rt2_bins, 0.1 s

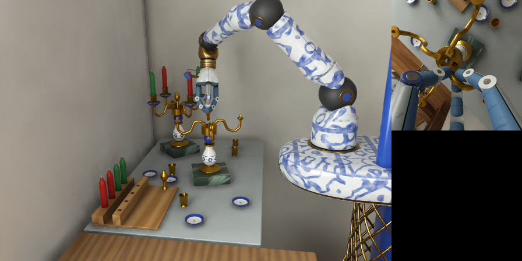R 494 -97 1062, -1 30 -95, 25 -92 -29, 4, tips 0 -17 145, 4 3 146, -7 4 147. Base. Camera 258 1178 1395, 21 -93 -30, -98 -21 -3

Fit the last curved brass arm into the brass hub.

0 128 129 125 129 128 128 255 128 128 128 128 128 128 128 128 128 128 128 128
